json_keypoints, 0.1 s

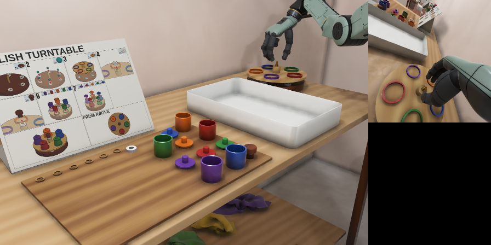R 672 -263 931, -1 2 -100, 45 89 1, 44, tips 19 25 149, 31 87 150, 8 88 150, -13 48 79. Base. Camera -123 1044 1245, 67 -64 -38, -69 -72 -1
{"arm": {"points": [673.5, -265.6, 1050.6, 658.1, -291.8, 930.2, 686.8, -234.8, 931.0], "thumb": [19.2, 24.6, 148.5], "index": [30.6, 87.4, 149.5], "middle": [7.9, 87.7, 150.0], "ring": [-13.3, 48.0, 79.4]}, "base": [0.0, 0.0, 0.000]}

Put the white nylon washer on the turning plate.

{"arm": {"points": [673.4, -265.9, 1066.4, 655.1, -290.0, 946.0, 690.0, -236.8, 946.9], "thumb": [19.1, 24.8, 148.5], "index": [30.6, 87.3, 149.6], "middle": [8.0, 88.4, 150.2], "ring": [-13.3, 48.0, 79.0]}, "base": [0.3, 0.0, 0.000]}
